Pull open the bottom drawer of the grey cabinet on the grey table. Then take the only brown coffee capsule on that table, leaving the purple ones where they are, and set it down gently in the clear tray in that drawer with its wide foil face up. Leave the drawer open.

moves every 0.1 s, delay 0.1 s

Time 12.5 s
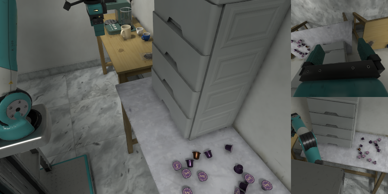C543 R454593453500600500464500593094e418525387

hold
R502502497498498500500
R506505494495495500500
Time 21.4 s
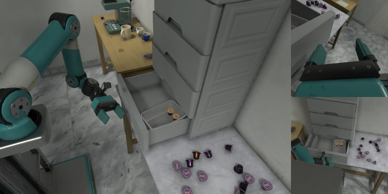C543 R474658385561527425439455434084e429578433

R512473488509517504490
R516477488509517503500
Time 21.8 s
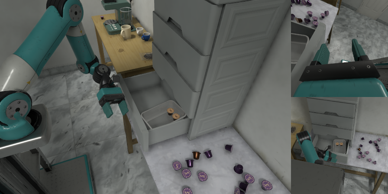C543 R480646379538541417426459446065e440559419

R527487490510516500490
R532491489510516500500
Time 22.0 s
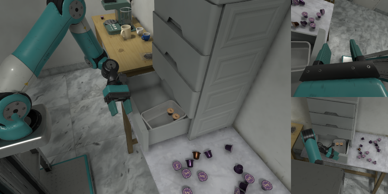C543 R485643377527548416421462453055e444555412

R534494488510516500500
R533496485511515499500
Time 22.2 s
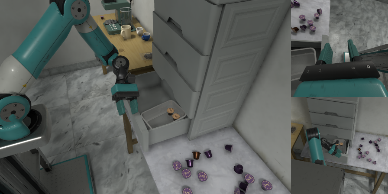C543 R492640375516554418415465460045e450553406

R532497482511515499500
R530499480511515499500
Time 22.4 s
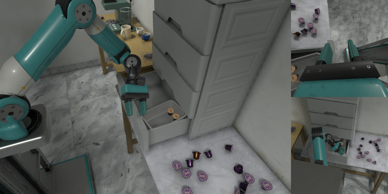C543 R499640372507561421411468468045e455553400

R529501478511515499500
R526502477511515499500
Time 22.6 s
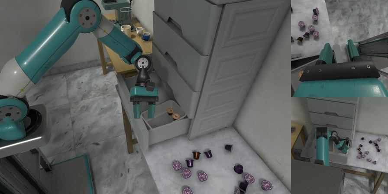C543 R506639367498568426407471476045e460554393

R525505476512514498500
R522508477513513498500
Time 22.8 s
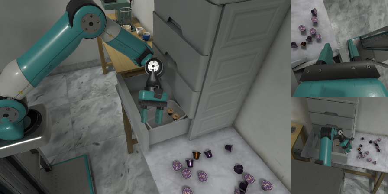C543 R512640362490574433405474485045e465555387

R521510479513514497500
R520513482513514496500
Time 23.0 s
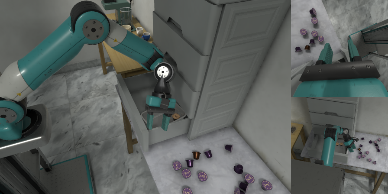C543 R517641357485580442403476493045e469556381

R520516487513512496500
R522520493513512495500
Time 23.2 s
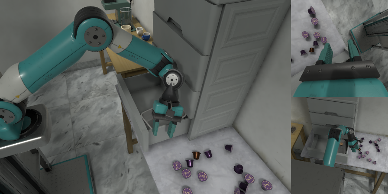C543 R521644353481586452402479501045e472557374

R525522499513512493500
R531524504513513492500
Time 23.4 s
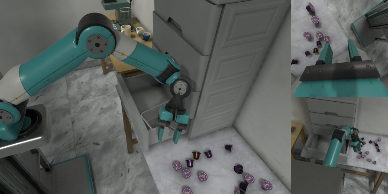C543 R526649351480591462402482508045e475560369

R536525509513512492500
R541526513513511491500
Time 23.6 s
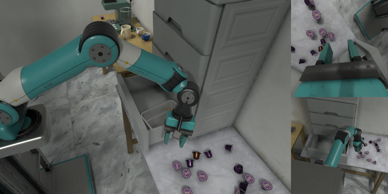C543 R535655352483596476403487519045e480567363

R545526515512512489500
R544528516511511489500
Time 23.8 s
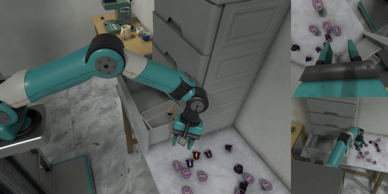C543 R542659354487598484403491524045e482571362

R539529516510509491500
R528527512507506493500
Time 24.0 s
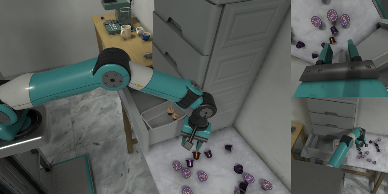C543 R551665357493600493405496532045e485581359

R515522507504503495500
R506512504
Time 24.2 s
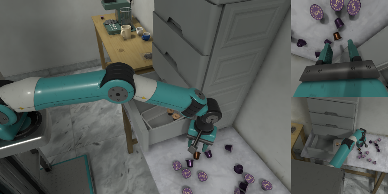C543 R558672359498600498407499537045e487590358

hold
hold
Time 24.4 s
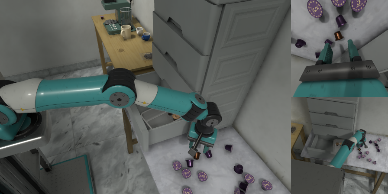C543 R559675360500600500407500538045e488593358

R500500500
R500502500
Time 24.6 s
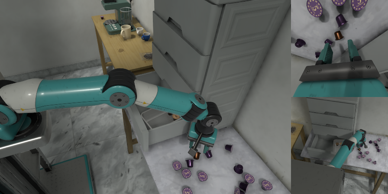C543 R559675360500600500407500537045e488593358

R500510500
R501520500
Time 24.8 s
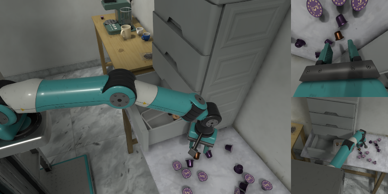C543 R559675360500600500407500537045e488594358

R501526499
R501528499500499500500
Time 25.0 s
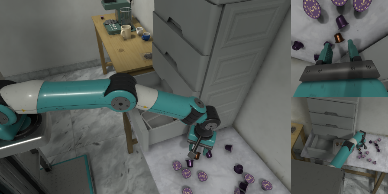C543 R560681360500600500407500537045e488597358

R501524500
R500521500500499500500
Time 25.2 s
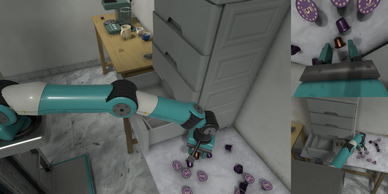C543 R560687360500600500407500537045e488603358

R500516500
R500513500
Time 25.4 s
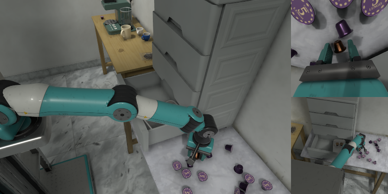C543 R560691360500600500407500536045e488609358

R500506500
hold
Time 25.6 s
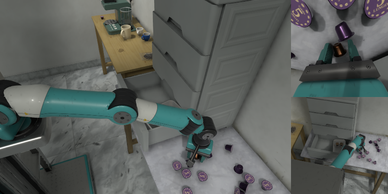C543 R560693360500600500407500536045e488612358

R500500500
R500501500500500500497
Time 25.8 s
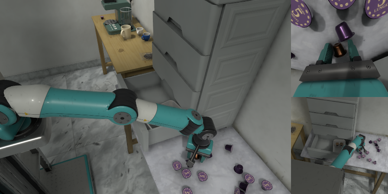C543 R560693360500600500407500536045e488612358

R500500500
hold
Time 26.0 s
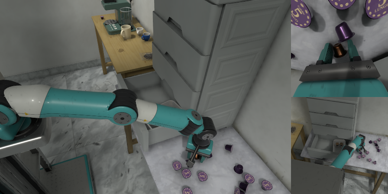C543 R560693360500600500407500536042e488613358

R500500500500500500497
R500500500
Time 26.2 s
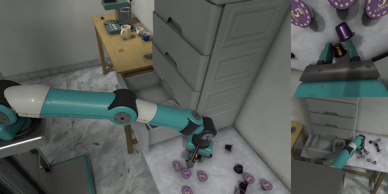C543 R560693360500600500407500536039e488613358

R500500500500500500497
hold
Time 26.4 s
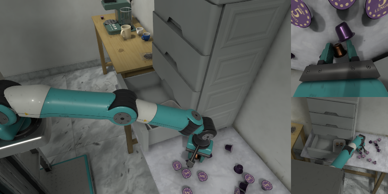C543 R560693360500600500407500536036e488613358

R500500500500500500497
hold
